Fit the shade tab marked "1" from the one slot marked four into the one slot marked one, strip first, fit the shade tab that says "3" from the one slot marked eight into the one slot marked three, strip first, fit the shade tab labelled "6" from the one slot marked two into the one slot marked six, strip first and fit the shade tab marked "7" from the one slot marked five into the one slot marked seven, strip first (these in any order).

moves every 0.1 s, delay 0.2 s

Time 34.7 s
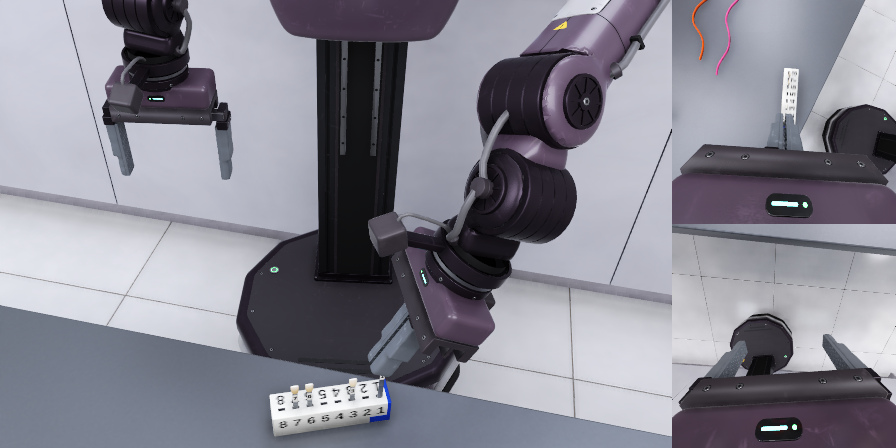C541 R453623413500600500400500505110e395537456 L511630347455589493484500599002e582543416

hold
hold
L500500504
L500501506
L500501504
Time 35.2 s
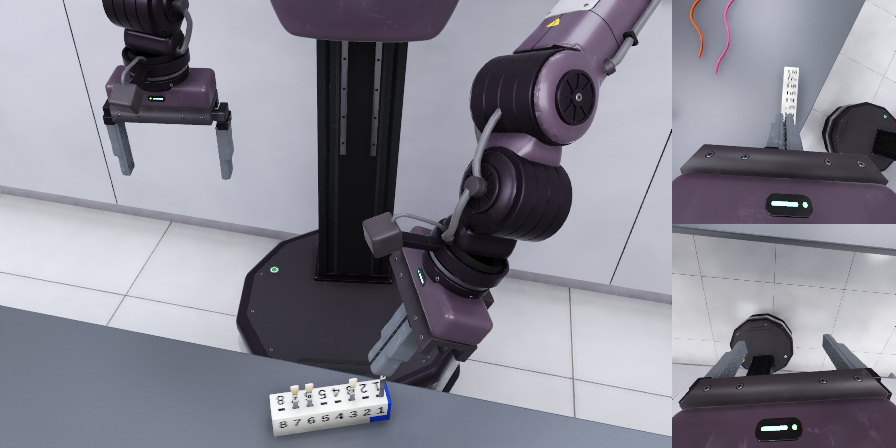C541 R453623413500600500400500505110e395537456 L511629347456590493484500599002e581543416

L500501502
L500502502
L501502502
L501503501
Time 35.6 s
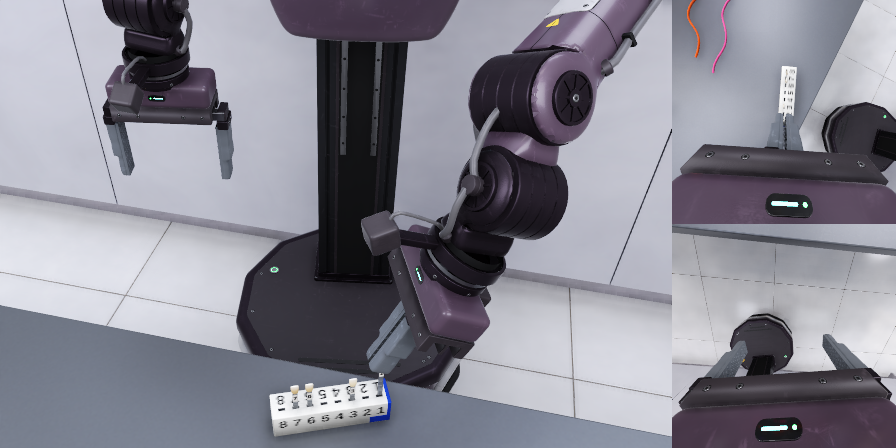C541 R453623413500600500400500505110e395537456 L510630348456590493484500599002e582543416

L501504501
hold
hold
hold
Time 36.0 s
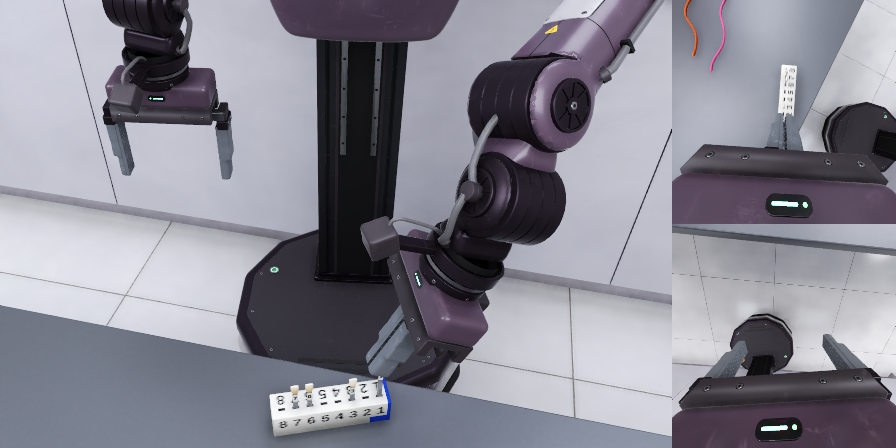C541 R453623413500600500400500505110e395537456 L510632348456590493484500599002e582544416

L501504501
L501509501
L501509501
L501505501
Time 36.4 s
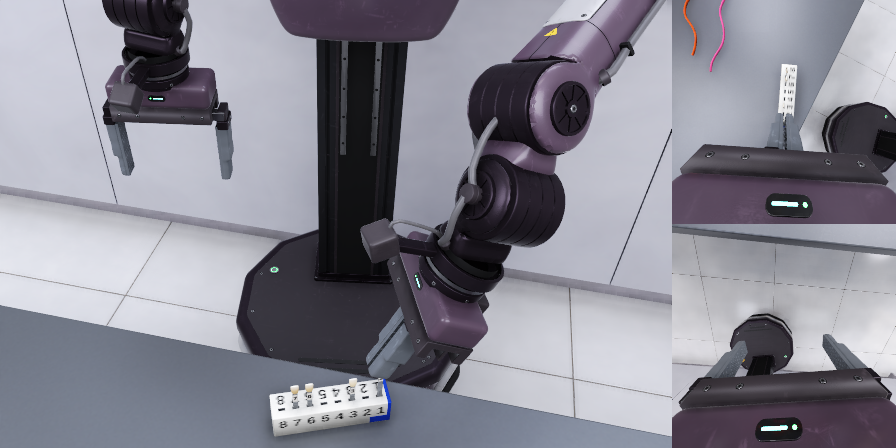C541 R453623413500600500400500505110e395537456 L511633348456590493484500599002e582545416

L500502501
hold
hold
hold
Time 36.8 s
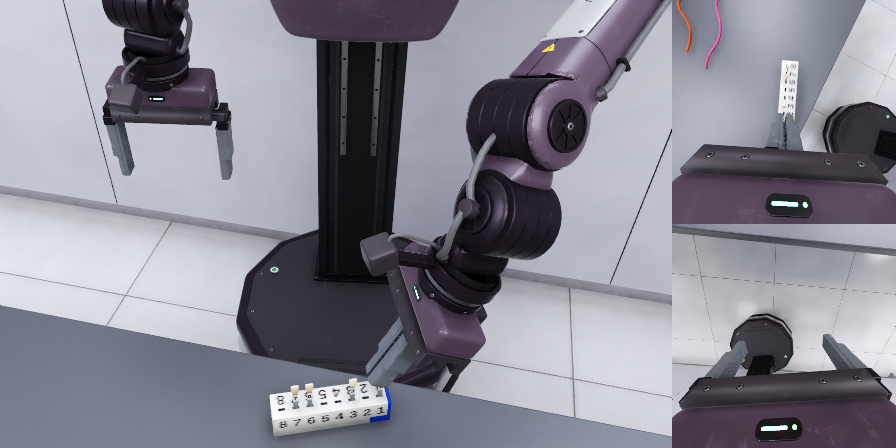C541 R453623413500600500400500505110e395537456 L511636348456590493484500599002e582546415

L501500501500499500514
hold
hold
hold
hold
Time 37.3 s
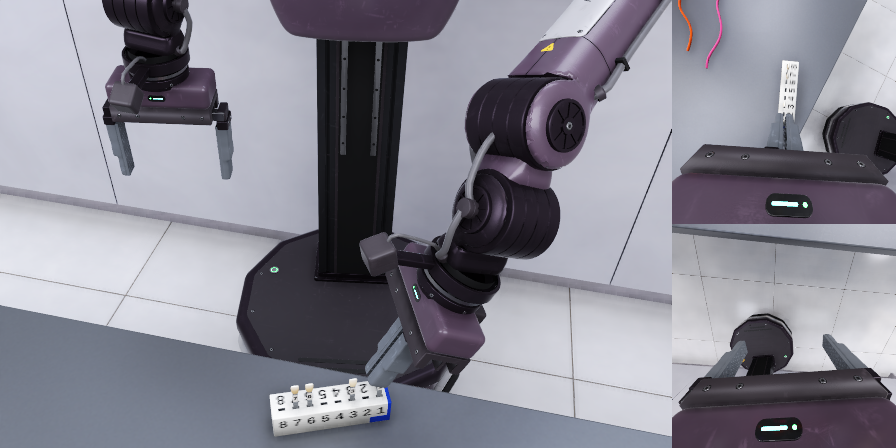C541 R453623413500600500400500505110e395537456 L510636348456590493483500599002e582546415

hold
hold
hold
hold
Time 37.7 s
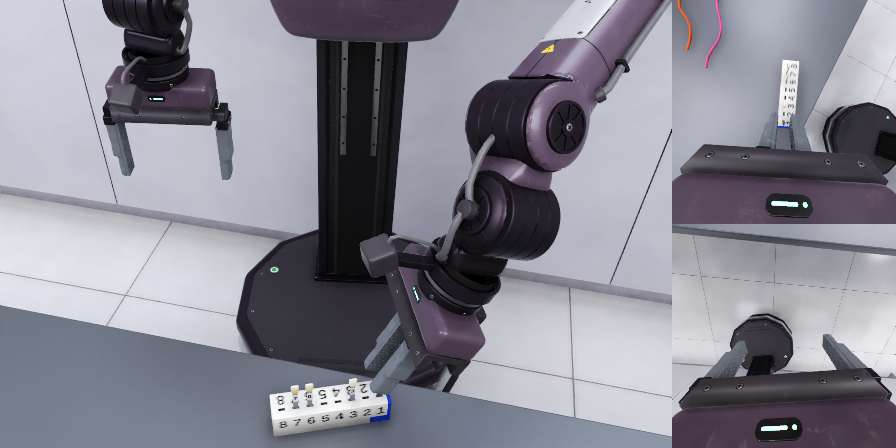C541 R453623413500600500400500505110e395537456 L511636348456590493483500598016e582546415

hold
hold
L501491502499500500540
L501482502499500500540
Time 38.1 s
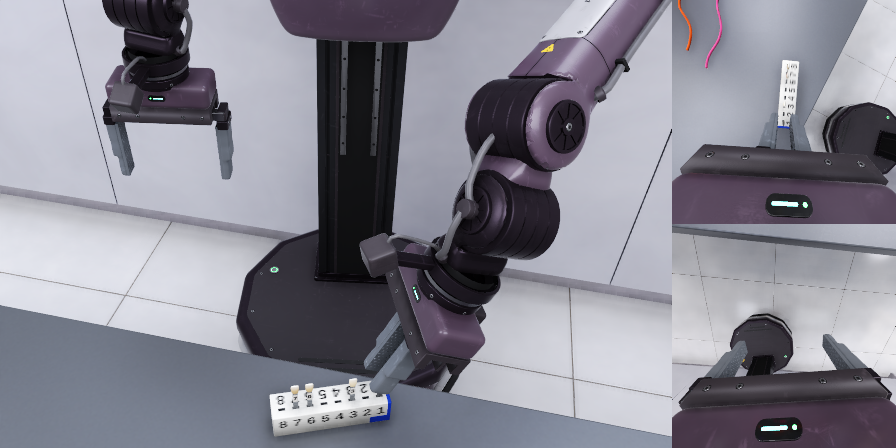C541 R453623413500600500400500505110e395537456 L510636348456590493483500598016e582546415

L503472501500500501540
L505464502501500500540
L509458503500500500540
L512457503500501500529
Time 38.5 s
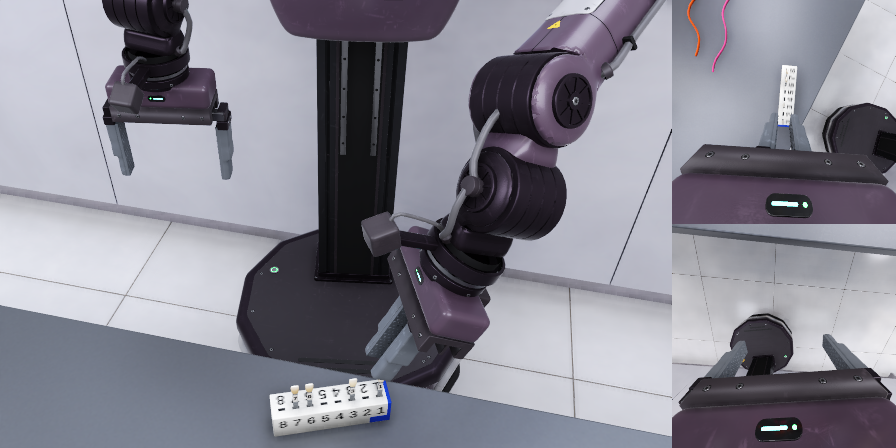C541 R453623413500600500400500505110e395537456 L511629349456589492483500598017e583543417

L513463503
L512472503500500500500
L507486503
hold
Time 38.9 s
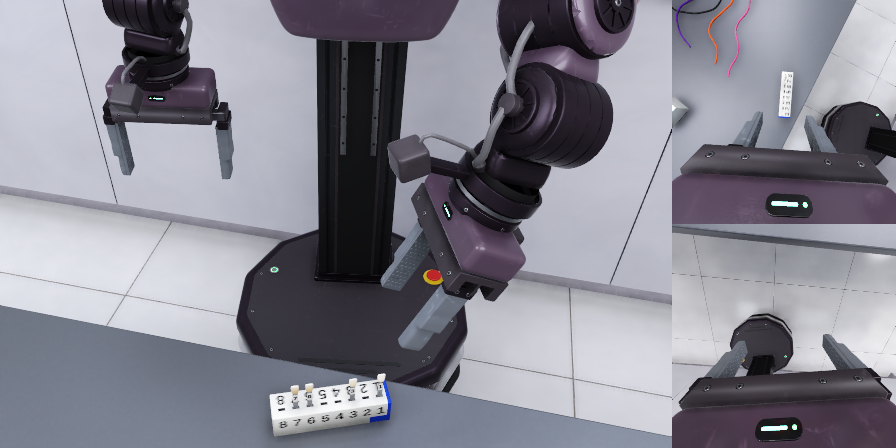C541 R453623413500600500400500505110e395537456 L515611349456589492483500599060e587534421

hold
hold
L501499501
hold
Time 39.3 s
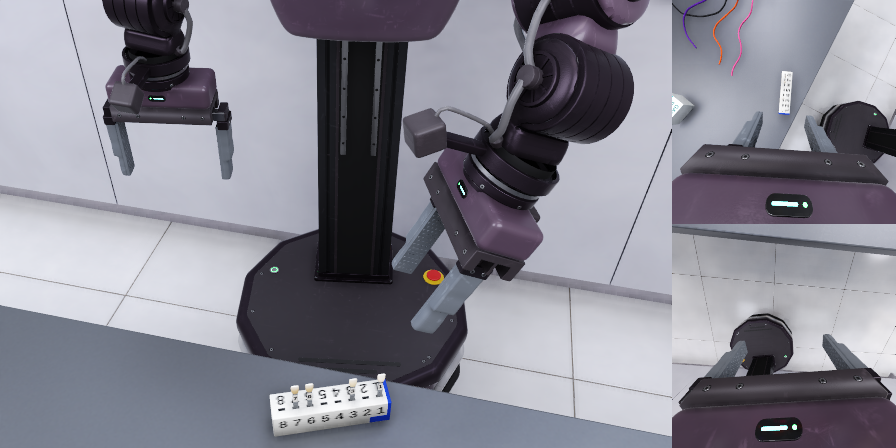C541 R453623413500600500400500505110e395537456 L517608350456589492483500599060e588533422

hold
hold
hold
hold
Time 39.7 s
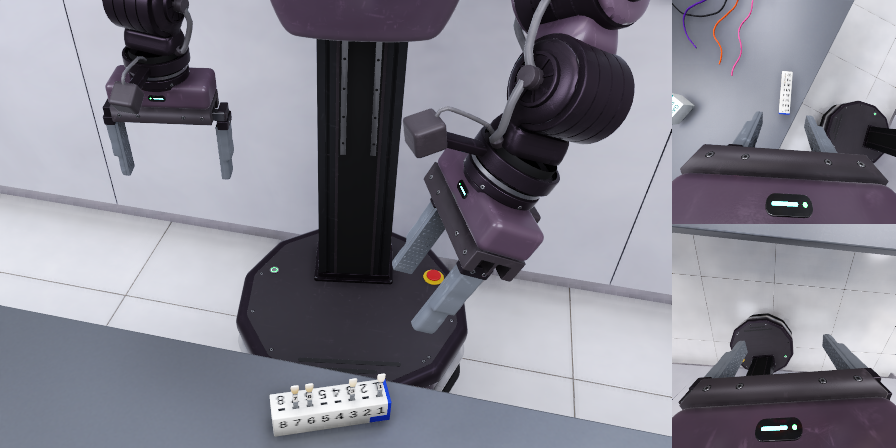C541 R453623413500600500400500505110e395537456 L517608350456589492483500599060e588533422

hold
hold
hold
hold
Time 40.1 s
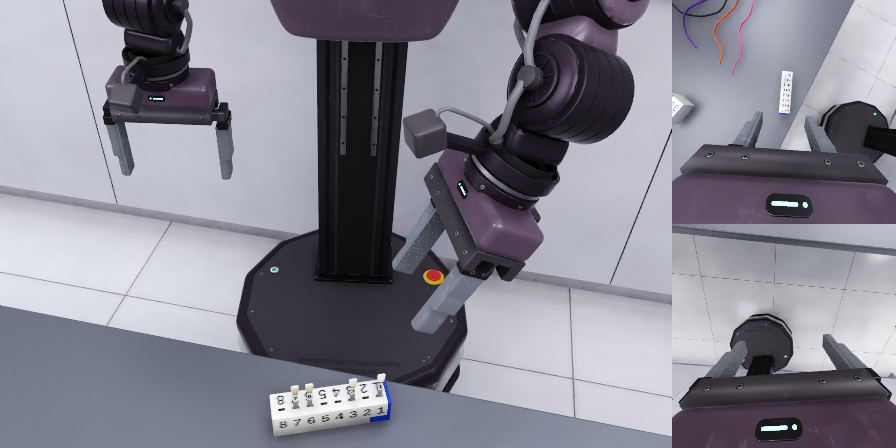C541 R453623413500600500400500505110e395537456 L517608350456589492483500599060e588533422

done
